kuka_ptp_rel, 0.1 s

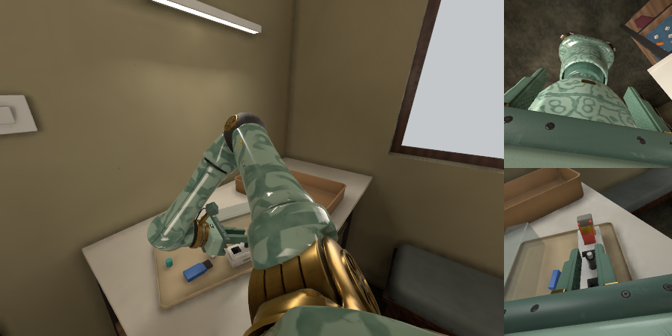R joints -20 121 -6 116 141 -134 46, 260 -554 80, -73 -56 -40, -61 79 0, 20. L joints 145 21 -92 120 164 -98 126, 325 35 235, -12 -1 -99, 0 -100 1, 110. Torso joints 179. Base. Head -81 21. Camera 157 -92 470, 15 -92 -36, -99 -16 0

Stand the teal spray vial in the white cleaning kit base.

R: PTP_REL {A1 6.52, A2 -1.61, A3 -1.85, A4 1.23, A5 -0.59, A6 -0.81, A7 -1.88}
R: GRIP(24.4)
L: PTP_REL {A1 0.04, A2 -0.02, A3 0.01, A4 -0.05, A5 0.05, A6 -0.04, A7 0.00}
